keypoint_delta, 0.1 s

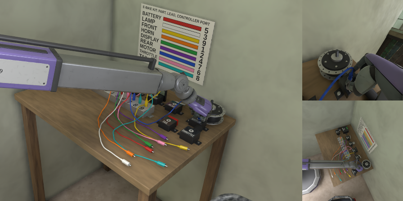R 259 614 1032, 7 91 42, 98 0 -18, 8, tips 15 28 122, 15 67 123, 6 35 82, -9 30 74, -18 31 66. Base. Camera 663, 4 48 88, 100 -9 0

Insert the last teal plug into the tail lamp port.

R500500500t500500500i500500500m500502503r500501503l500501503 B500500500
